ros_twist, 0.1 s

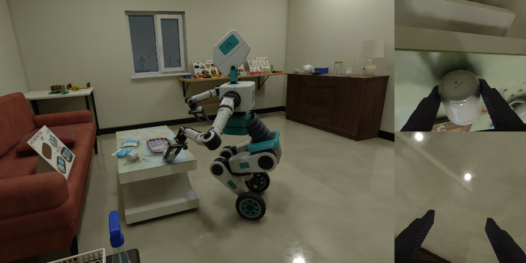R 423 -378 137, -35 -49 -80, 91 -37 -17, 90. L 472 269 37, 57 -17 -80, 50 85 17, 66. Base. Camera -275 1697 685, 34 -90 -28, -94 -34 -5

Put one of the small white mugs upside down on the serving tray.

right_twist: {linear: {x: 0.000, y: 0.000, z: 0.000}, angular: {x: 0.00, y: 0.00, z: 0.00}}
right_gripper: {position: 0.090}
left_twist: {linear: {x: -0.072, y: 0.022, z: 0.122}, angular: {x: -0.12, y: 0.31, z: 0.25}}
left_gripper: {position: 0.056}
cmd_vel: {linear: {x: 0.000, y: 0.000}, angular: {z: 0.00}}
